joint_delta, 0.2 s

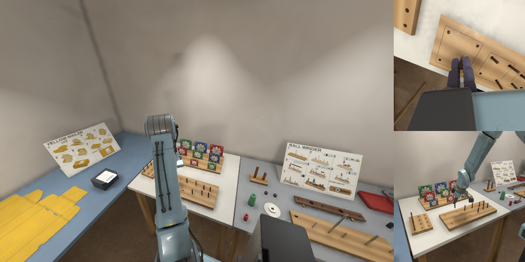R joints 55 42 -4 112 28 8 -34, 353 -456 136, 20 -28 -94, -82 -58 0, 6. Torso joints 583. Base. Camera -29 99 816, 30 -82 -50, -94 -34 0

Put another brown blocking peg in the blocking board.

R589467571590502429483494 B500500500
